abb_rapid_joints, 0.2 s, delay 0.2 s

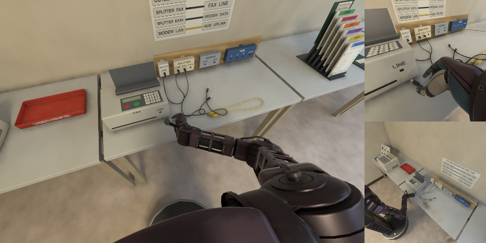R joints 26 35 -60 99 -14 -60 136, 536 -106 56, 53 48 -70, 67 -74 0, 14, tips 13 21 105, 13 59 105, 5 36 62, -8 34 56, -18 33 50. Torso joints 685. Base. Head -19 55. Camera 119 -25 655, 54 -18 -82, -32 -95 0
MoveAbsJ [26.1,34.7,-60.2,99.0,-14.4,-59.7,135.7], vmax, fine, tool0;
g_MoveTo 14.5;
Set_thumb [12.7,20.6,104.8];
Set_index [13.0,58.9,105.2];
Set_middle [5.1,36.5,62.4];
Set_ring [-8.3,33.9,55.6];
Set_little [-17.8,32.6,49.9];
Set_torso [685.3];
Set_base [0.0,0.0,0.0];
Set_head [-18.7,55.2];

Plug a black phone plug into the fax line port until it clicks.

MoveAbsJ [26.3,31.6,-59.6,95.6,-15.8,-61.3,136.9], vmax, fine, tool0;
g_MoveTo 14.7;
Set_index [12.7,59.1,105.4];
Set_middle [5.0,37.2,61.7];
Set_ring [-8.4,33.6,55.2];
Set_little [-17.5,32.2,49.5];
Set_base [-0.1,0.2,0.0];
